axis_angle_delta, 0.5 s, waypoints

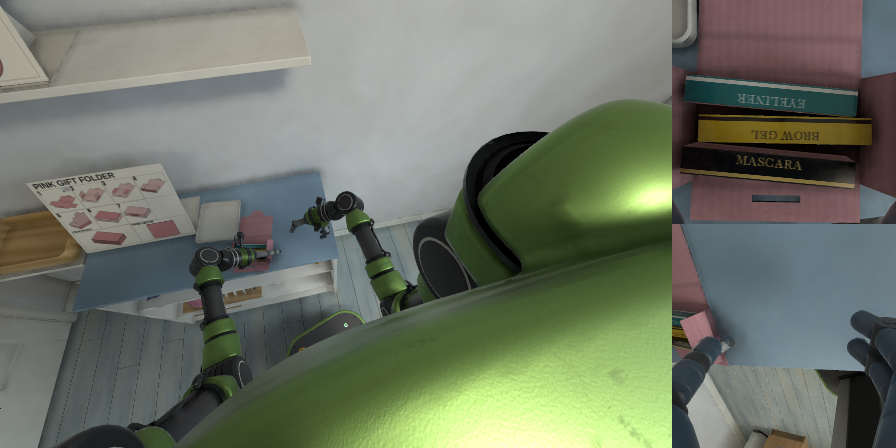R 474 -136 85, 17 33 -93, -44 -82 -38, 100, tips 0 -59 146, 12 58 147, -12 58 147. L 542 79 15, 45 -23 -86, -50 -86 -3, 126, tips 0 100 129, 12 -100 130, -12 -99 131. Base. Camera 88 -32 893, 40 -23 -89, -51 -86 0

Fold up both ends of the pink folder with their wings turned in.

right position: 0.0 0.0 0.0; gripper: 9.9; thumb: 0.0 0.0 0.0; index: 0.0 -0.1 0.0; middle: 0.0 0.0 0.0
left position: -0.7 -0.1 0.2; rotation: 0.67 -0.18 -0.73 0.8; thumb: 0.0 -0.8 0.5; index: 0.0 0.3 0.3; middle: 0.0 0.5 0.4
base: 0.0 0.0 0.0
